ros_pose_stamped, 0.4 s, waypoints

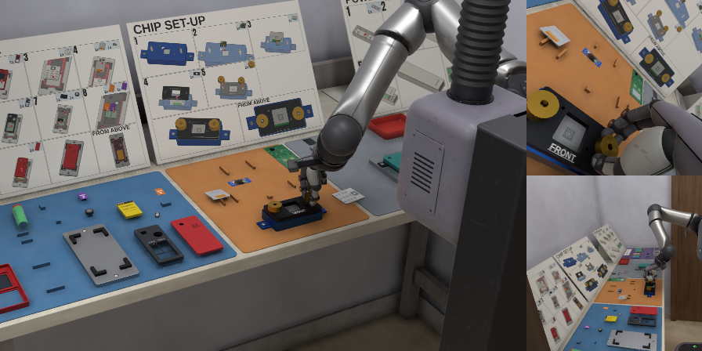R 376 17 38, 0 0 -100, 93 -36 0, 18, tips 13 24 104, 20 54 105, 4 55 105, -8 34 53. Base. Camera -739 948 872, 71 -52 -48, -57 -82 4
pose: {position: {x: 0.3762, y: 0.0171, z: 0.0381}, orientation: {x: -0.823, y: -0.567, z: -0.001, w: 0.000}}
gripper: {position: 0.0175}
thumb: {thumb_x: 0.0131, thumb_y: 0.0243, thumb_z: 0.1039}
index: {index_x: 0.0199, index_y: 0.0541, index_z: 0.1049}
middle: {middle_x: 0.0044, middle_y: 0.0547, middle_z: 0.1045}
ring: {ring_x: -0.0082, ring_y: 0.0341, ring_z: 0.0527}
base: {forward: 0.0000, left: 0.0000, turn_left: 0.000}

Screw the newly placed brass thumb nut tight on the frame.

pose: {position: {x: 0.3769, y: 0.0168, z: 0.0388}, orientation: {x: -0.893, y: -0.450, z: -0.001, w: 0.001}}
gripper: {position: 0.0018}
thumb: {thumb_x: 0.0161, thumb_y: 0.0509, thumb_z: 0.0930}
index: {index_x: 0.0180, index_y: 0.0393, index_z: 0.0999}
middle: {middle_x: 0.0042, middle_y: 0.0411, middle_z: 0.0989}
ring: {ring_x: -0.0082, ring_y: 0.0342, ring_z: 0.0496}
base: {forward: 0.0003, left: 0.0002, turn_left: 0.000}
